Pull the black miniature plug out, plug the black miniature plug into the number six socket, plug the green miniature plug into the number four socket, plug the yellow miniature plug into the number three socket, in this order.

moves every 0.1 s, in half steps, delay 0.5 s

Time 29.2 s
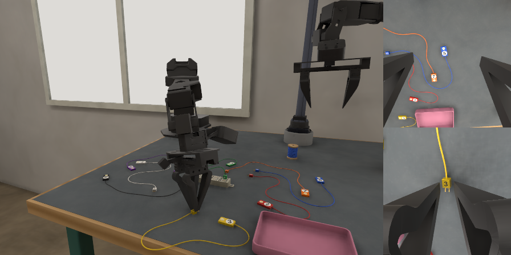C513 R501564348509596472447528580014 L579522391503600500587497450066

R494438481
R493446484488500499500
R492458486490502498500
R493468488493502499500
R495470489
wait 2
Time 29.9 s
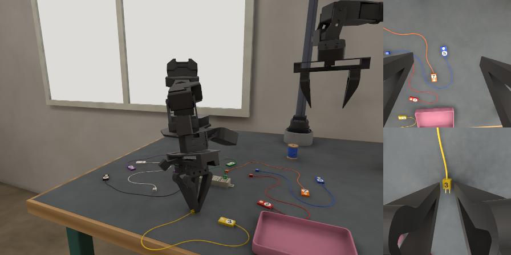C513 R501564348509596472446528580014 L579522391503600500587497450066

R495470489493500499486
hold
hold
hold
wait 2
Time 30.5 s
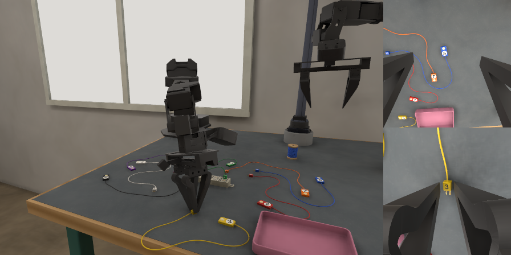C513 R500564348509596472447529580014 L579522391503600500587497450066

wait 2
R502428486491502500500
R509390485490508498500
R515374495495532493500
R525384511503560488500
R532406523511580484500
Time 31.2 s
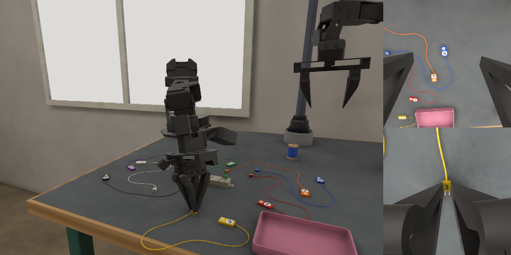C513 R501564348509595472447529580007 L579522391503600500587497450066

R534418529511590486500
R533428529510594489500
R529440531509598491500
R529454535509598496500
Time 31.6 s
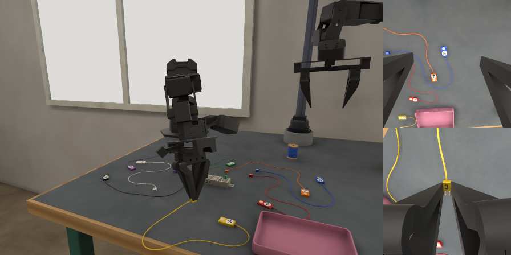C513 R500557348508596473456528585007 L579522391503600500587497450066

R528474538511596500500
R525510537510578502500
R522540530508558503500
R514542516503534501500
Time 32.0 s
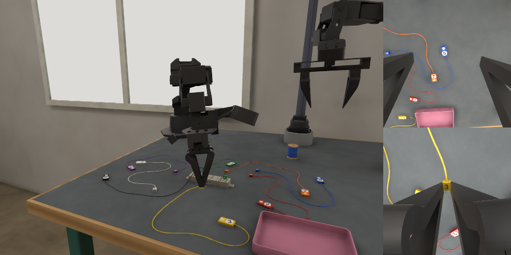C513 R505554354503599483507517598007 L579522391503600500587497450066

R509528505
R504510498
hold
hold
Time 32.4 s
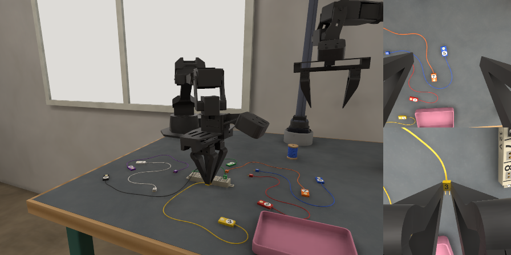C513 R508558360496600493555508583007 L579522391503600500587497450066

R505478491494500501500
R507466490493500499515
R507464490
hold
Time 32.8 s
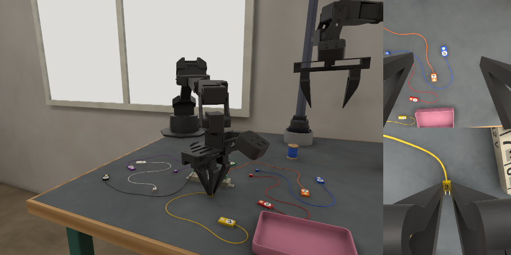C513 R509565362495600495563507577007 L579522391503600500587497450066

R508464488491500500500
R507460486490498498500
R506444484490492491500
R503426483489484481500
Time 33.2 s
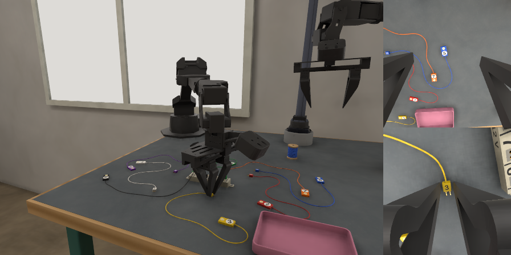C513 R509565362495600495563507577017 L579522391503600500587497450066

R498428486491470465500
R487434490490460448500
R481440491485456437500
R480448494478458431500
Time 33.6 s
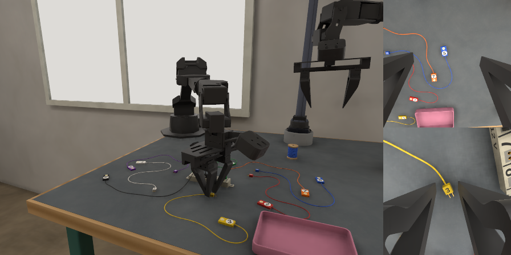C513 R509564363495600496563507577022 L579522391503600500587497450066

R486452493467464431500
R495450493458470433500
R499448494454480441500
R499448492457488453500
